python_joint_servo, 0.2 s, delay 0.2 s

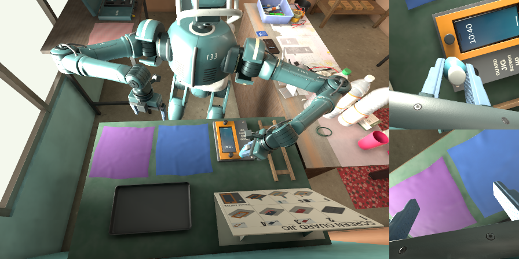R joints 101 46 -84 129 -75 96 -95, 323 -141 178, 0 0 -100, 0 100 0, 110. L joints 99 80 -99 120 -72 79 -63, 355 284 111, -6 -34 -94, -98 19 -1, 29. Torso joints 290. Base. Camera 692 115 798, -48 -8 -87, -23 97 4
right.servo_j([1.757, 0.794, -1.463, 2.255, -1.316, 1.672, -1.660])
right.gripper.move(0.110)
left.servo_j([1.721, 1.393, -1.731, 2.093, -1.249, 1.376, -1.096])
left.gripper.move(0.029)
torso.move(0.290)
base.move(0.000, 0.000, 0.000)

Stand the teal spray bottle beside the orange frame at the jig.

left.servo_j([1.696, 1.496, -1.719, 2.152, -1.236, 1.490, -1.420])
left.gripper.move(0.023)
